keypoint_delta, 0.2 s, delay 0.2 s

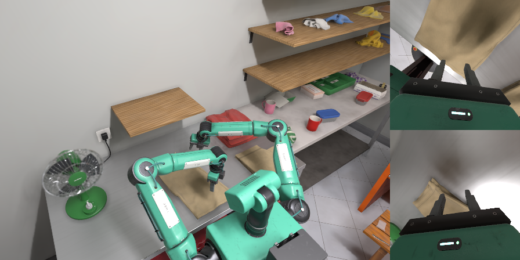R 9 1013 1126, -27 92 28, 96 27 5, 50. L 105 1007 833, -3 100 -2, 40 3 92, 48. Base. Camera 1974, 0 61 79, 100 -1 0

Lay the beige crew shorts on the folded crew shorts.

R519496490506507496512510460 L418501476504495518537503500 B500500500
